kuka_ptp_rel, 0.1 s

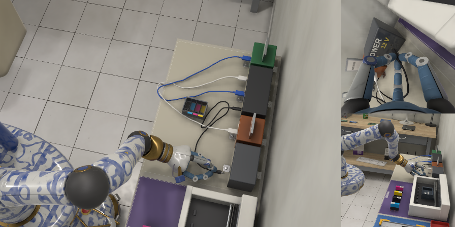R joints -10 58 44 115 -142 69 -43, 559 337 43, 87 18 -46, -45 -11 -89, 5, tips 0 -13 145, 8 5 145, -8 4 145. Torso joints 506. Base. Camera 649 -55 1303, -21 37 -90, 91 41 -4

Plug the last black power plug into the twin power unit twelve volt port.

PTP_REL {A1 0.83, A2 -0.81, A3 0.16, A4 -0.43, A5 0.75, A6 -2.83, A7 -1.86}
GRIP(0.6)
SET_thumb({thumb_x 0.0, thumb_y 1.1, thumb_z 0.0})
SET_index({index_x -1.8, index_y -0.2, index_z -1.4})
SET_middle({middle_x 1.1, middle_y -0.3, middle_z -0.8})
